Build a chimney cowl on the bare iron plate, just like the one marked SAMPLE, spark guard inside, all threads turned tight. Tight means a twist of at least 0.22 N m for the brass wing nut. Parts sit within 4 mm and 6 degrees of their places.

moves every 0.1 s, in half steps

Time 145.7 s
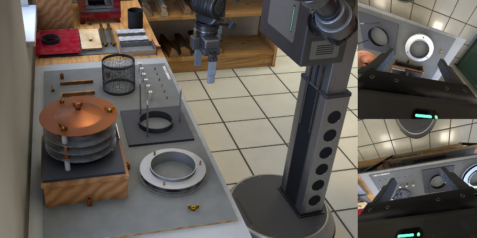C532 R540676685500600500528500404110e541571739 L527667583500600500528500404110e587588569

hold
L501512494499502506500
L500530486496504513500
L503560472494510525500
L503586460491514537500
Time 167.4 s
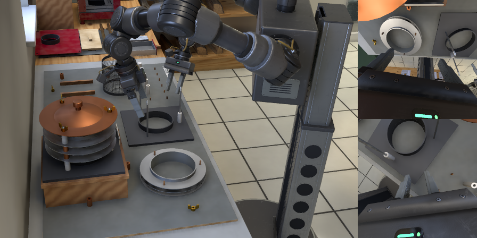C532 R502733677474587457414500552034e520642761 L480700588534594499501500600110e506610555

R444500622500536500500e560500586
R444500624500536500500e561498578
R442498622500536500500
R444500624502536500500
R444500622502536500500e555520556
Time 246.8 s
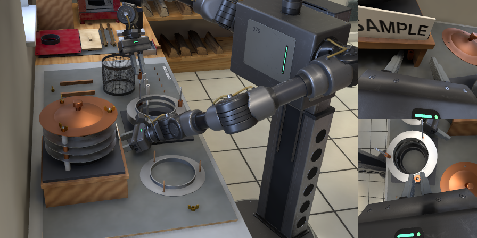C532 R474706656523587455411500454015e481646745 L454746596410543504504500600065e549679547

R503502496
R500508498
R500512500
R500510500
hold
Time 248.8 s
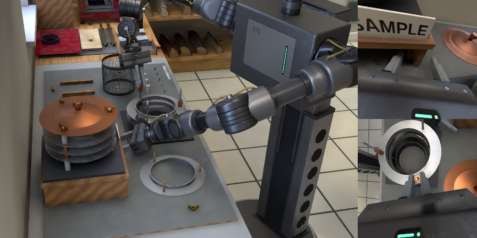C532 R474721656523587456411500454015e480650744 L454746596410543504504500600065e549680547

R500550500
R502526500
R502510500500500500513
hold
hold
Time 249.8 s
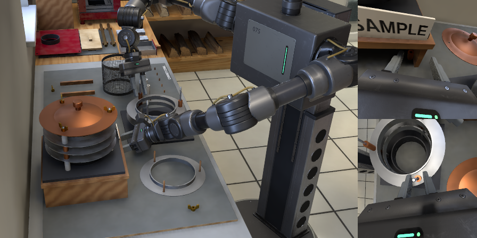C532 R474728656523587456411500454028e480652743 L454746596410543504504500600065e549680547

L479510504503500507500e501526516
L473512505503500509500e502536521
L475510504501500508500e502534521
L475506504501500508500e502530521
L475502504501500506500e502528521
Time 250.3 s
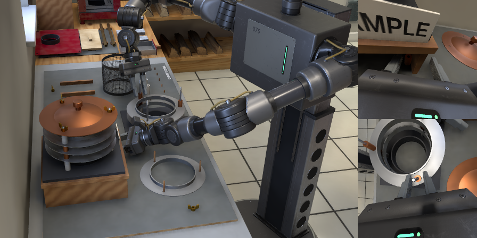C532 R474728656523587456411500454028e480652743 L448748597407537505505499600065e550687552

L475502502501500506500e503526519
L475500502501502504500e501522518
L477500502501502504500e503522517
L479498502501502504500
L488502500
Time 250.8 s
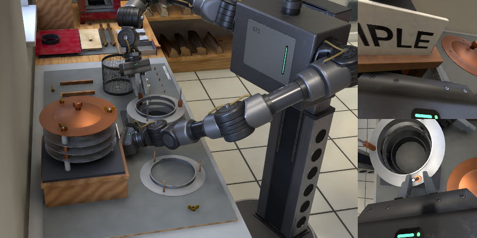C532 R474728656523587456411500454028e480652743 L442748598406533506506498600065e550692557

hold
L499500504
L501498508e504512503
Le506512501
L504500501
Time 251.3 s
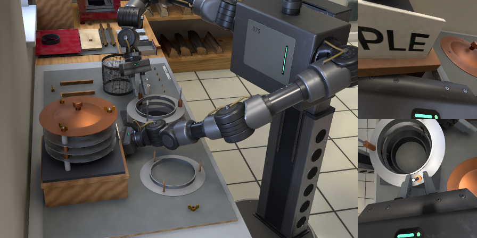C532 R474728656523587456411500454028e480652743 L441748599406533506506498600065e551694558

L510502502498502498500
L518502501497502495500
L524502502497502493500
L526502503497502491500
L526502503498504489500
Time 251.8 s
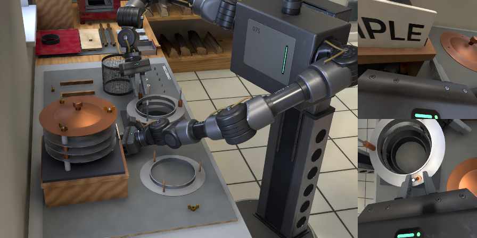C532 R474728656523587456411500454028e480652743 L446749599407537507507499600065e551692554

L526502503498504489500
L526502503500502488500
L528502503502502488500
L526500501502502488500
L526500503502502486500
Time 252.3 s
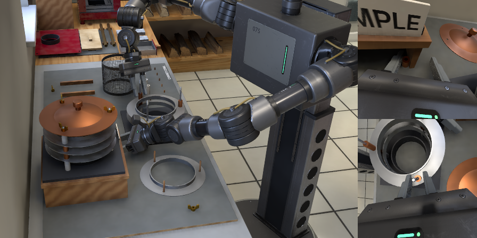C532 R474728656523587456411500454028e480652743 L452749600412546509510498600065e553689548

L526500501502500486500
L526498501502500486500
L524498500504498487500
L522498500504498487500
L514500500
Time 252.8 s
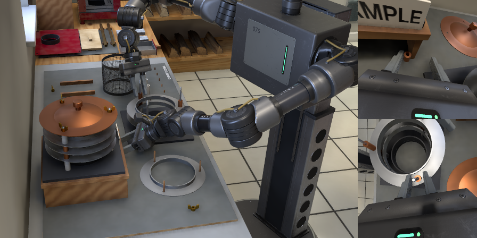C532 R474728656523587456411500454028e480652743 L458749600417556510508494599065e554688544

L506500501501500496500
L501500496
L499500494
L499500494
hold
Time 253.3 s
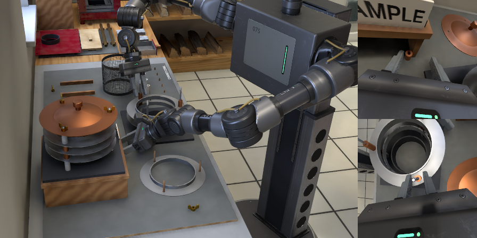C532 R474728656523587456411500454028e480652743 L459749599418557510508494599065e554687543

L500500498
hold
hold
L501498494500508500500
L502496490498516498500
L500494486496522497500
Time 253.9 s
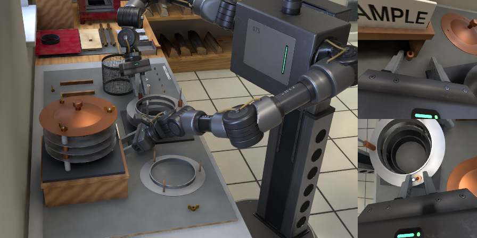C532 R474728656523587456411500454028e480652743 L459749598419558514513494599065e554686541

L500494486494524499500
L501500484494526499500
L501504484494524499500
L500504486494522499500
L500504490496520499500
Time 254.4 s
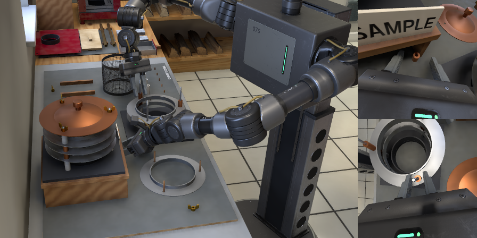C532 R474728656523587456411500454028e480652743 L459749594424559527533499594065e555682537

L501504492
L501502496498506500460
L500500498498502500460
L500498500500500500460
L500498500500498500460
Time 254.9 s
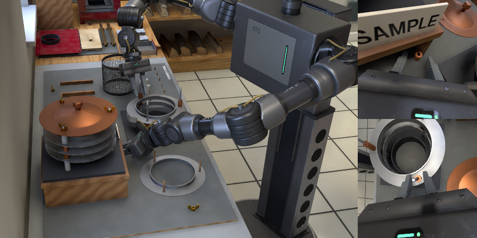C532 R474728656523587456411500454028e480652743 L459749593426560531539500592040e556681536

L500500500500500500460
hold
hold
hold
L502498498
L509490495
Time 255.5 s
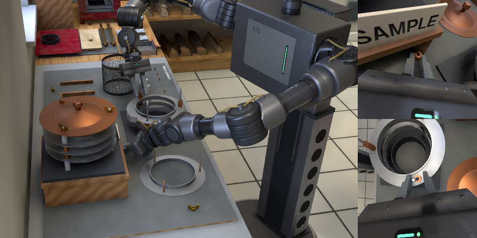C532 R474728656523587456411500454028e480652743 L459749593426560531539500592015e556681536

L517476493
L530460491
R500496502 L538446492500506500500e515456460
R494480511 L540434501500518500500e515444460
R488462524 L540430517500532498500e517436462
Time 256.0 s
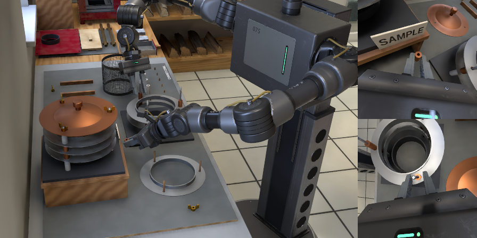C532 R474726657523587456411500454028e480652744 L467737592429560536545501589015e559672528

R485444530504500503500 L541426532500546498500e511436473
R486432532508502503500 L541426542500554500500e505436485
R490422523513502506500 L539426543500558500500
R493418515519504509500 L539426543502558498500
R497428508521504510500 L539426543502558498500
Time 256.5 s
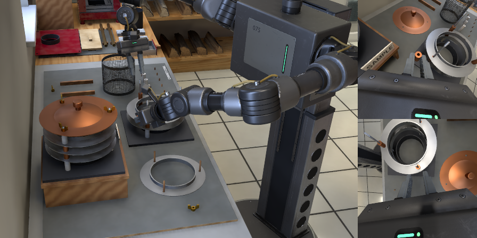C532 R471708664518591463410500456028e482646746 L477719602452560564580500560015e560657524

R497444504517504509500 L539426543500558500500
R500468500 L539430543500558500500
R500488502504500501500 L535442541500552500500
R500498502 L527470533500540500500
R500500500 L517498521500526500500
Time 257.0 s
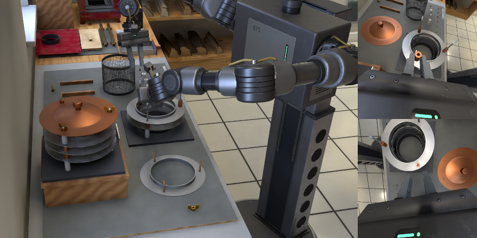C532 R470702664515594469410500457028e481641743 L485706611482561577597501522015e557645530

L509508508
L504504501502504498500
hold
hold
hold
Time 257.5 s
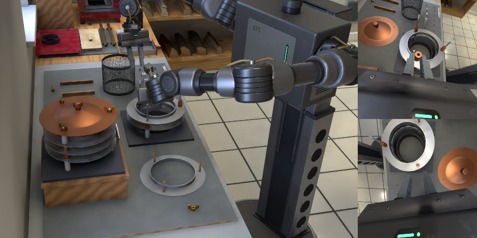C532 R471702664515594469410500457028e481641743 L486707612485560579598500519015e556646531

hold
L494504513
L488504524
L482506531
L483504529
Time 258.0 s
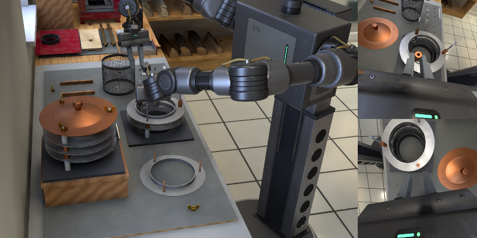C532 R471702664515594469410500457028e481641743 L483708617485560579598499519015e553647535

L489502518
L497502508500500502500
L500506500
L502512498
L500510498
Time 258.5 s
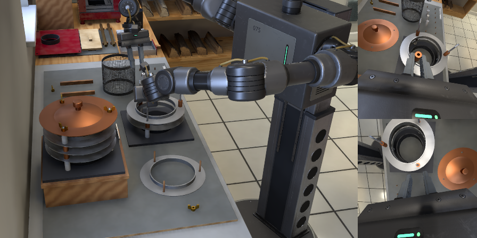C532 R471702664515594469410500457028e481641743 L482709618485559579598501519015e552648537

hold
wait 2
L498506498
L496504497
L498504498
L501502496
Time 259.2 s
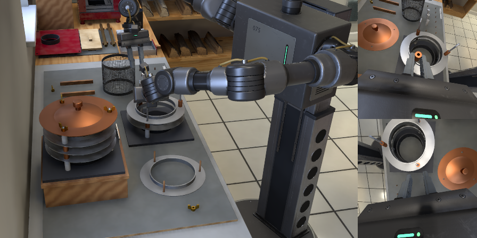C532 R471702664515594469410500457028e481641743 L482709618485560579598500519015e552649537

L504500499
hold
L504498503
L503498505
L501500504
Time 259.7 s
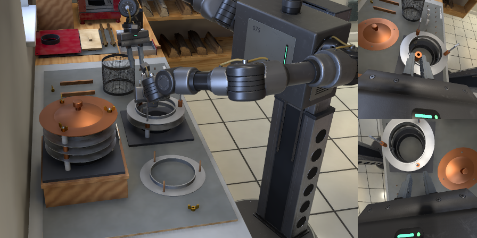C532 R470702664515594469410500457028e481641743 L483709618484560578598500519015e552648537

L499500506
hold
L498498502
hold
L498500498
